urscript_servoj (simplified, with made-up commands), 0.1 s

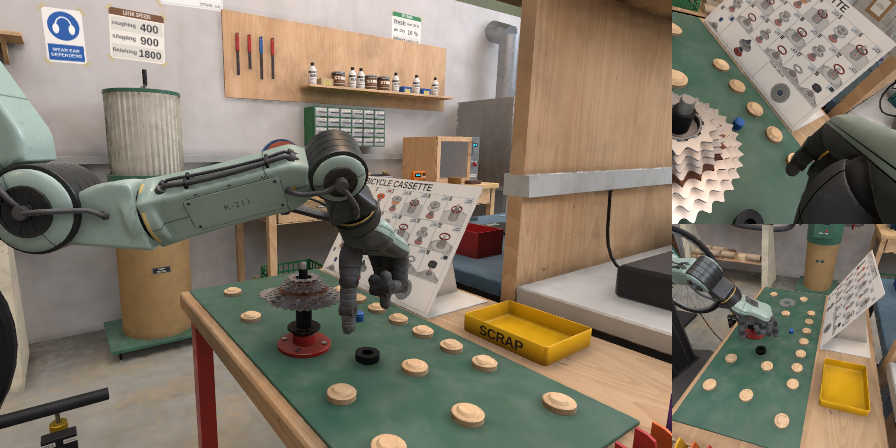R joints 13 23 81 29 -81 -51, 684 -23 89, 0 0 -100, 77 64 0, 64, tips 20 -1 149, 20 113 150, 8 52 90, -14 48 80. Torso joints 780. Base. Camera 456 -625 340, 27 95 -18, 96 -28 0
servoj([0.2208, 0.4038, 1.4203, 0.5086, -1.4140, -0.8897])
rq_move(113)
set_thumb([0.020, -0.001, 0.149])
set_index([0.020, 0.113, 0.150])
set_middle([0.008, 0.052, 0.090])
set_ring([-0.014, 0.048, 0.080])
set_torso([0.780])
set_base([0.000, 0.000, 0.0000])

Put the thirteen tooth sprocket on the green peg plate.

servoj([0.1941, 0.3746, 1.5808, 0.4326, -1.4680, -0.7033])
rq_move(142)
set_thumb([0.020, 0.009, 0.149])
set_index([0.020, 0.104, 0.150])
set_ring([-0.013, 0.048, 0.080])
